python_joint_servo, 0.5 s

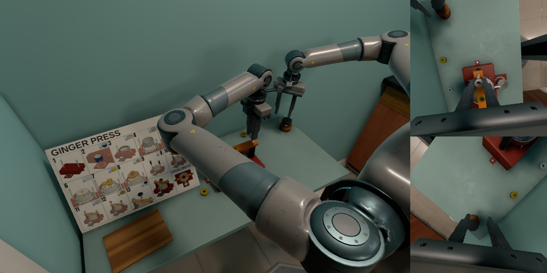R joints 96 49 -104 103 -89 79 -61, 603 -296 144, 0 0 -100, 91 42 0, 50. L joints 86 12 -84 100 -93 96 -11, 544 -39 189, -1 0 -100, -99 16 1, 25. Torso joints 869. Base. Camera 52 491 841, 62 -39 -68, -56 -83 -4
right.servo_j([1.674, 0.858, -1.816, 1.806, -1.548, 1.386, -1.067])
right.gripper.move(0.050)
left.servo_j([1.506, 0.209, -1.466, 1.751, -1.616, 1.670, -0.193])
left.gripper.move(0.025)
torso.move(0.869)
base.move(0.000, 0.000, 0.000)

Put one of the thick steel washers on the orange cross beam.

left.servo_j([1.491, 0.188, -1.478, 1.742, -1.635, 1.659, -0.183])
left.gripper.move(0.021)
